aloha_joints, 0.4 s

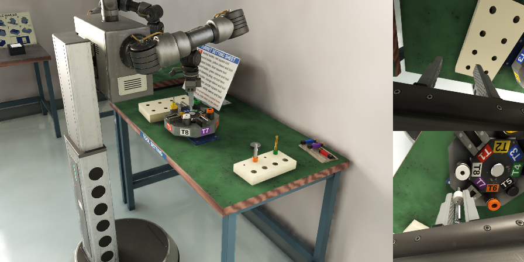R joints 103 6 -111 126 -67 -1 62, 371 -70 196, 1 -1 -100, 56 83 0, 18. L joints 114 57 -122 118 -74 6 -34, 440 399 232, 0 0 -100, -3 -100 0, 58. Torso joints 815. Base. Camera -513 -1501 889, 48 75 -45, 84 -54 0
[1.992, 1.001, -2.127, 2.061, -1.293, 0.107, -0.585, 0.53, 1.795, 0.106, -1.932, 2.202, -1.176, -0.015, 1.076, 0.16, 0.815, 0.000, 0.000, 0.000]

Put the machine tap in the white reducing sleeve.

[1.992, 1.003, -2.127, 2.063, -1.293, 0.106, -0.586, 0.53, 1.759, 0.026, -1.937, 2.163, -1.168, -0.041, 1.117, 0.00, 0.815, 0.000, 0.000, 0.001]
